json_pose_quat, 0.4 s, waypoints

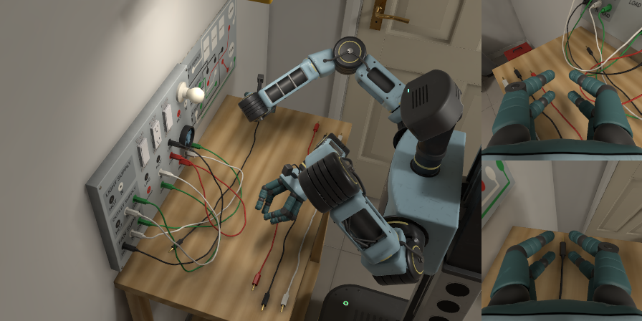R 561 -341 62, 13 -81 -57, -99 -16 0, 20, tips 19 -18 131, 19 18 131, -19 18 131, -19 -18 131. L 389 144 125, 52 65 -56, 78 -63 0, 19, tips 19 18 131, 19 -18 131, -19 -18 131, -19 18 131. Base. Camera 174 963 1169, 23 -66 -71, -94 -33 0
{"right": {"position": [0.561, -0.341, 0.062], "rotation": [0.301, 0.673, -0.575, 0.356], "gripper": 0.020, "thumb": [0.019, -0.018, 0.131], "index": [0.019, 0.018, 0.131], "middle": [-0.019, 0.018, 0.131], "ring": [-0.019, -0.018, 0.131]}, "left": {"position": [0.389, 0.144, 0.125], "rotation": [0.202, -0.796, -0.381, -0.425], "gripper": 0.019, "thumb": [0.019, 0.018, 0.131], "index": [0.019, -0.018, 0.131], "middle": [-0.019, -0.018, 0.131], "ring": [-0.019, 0.018, 0.131]}, "base": [0.000, 0.000, 0.000]}

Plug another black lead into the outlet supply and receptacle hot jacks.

{"right": {"position": [0.562, -0.350, 0.055], "rotation": [0.304, 0.670, -0.576, 0.356], "gripper": 0.019}, "left": {"position": [0.386, 0.141, 0.123], "rotation": [0.204, -0.796, -0.384, -0.422], "index": [0.019, -0.017, 0.131]}, "base": [0.001, 0.000, -0.001]}
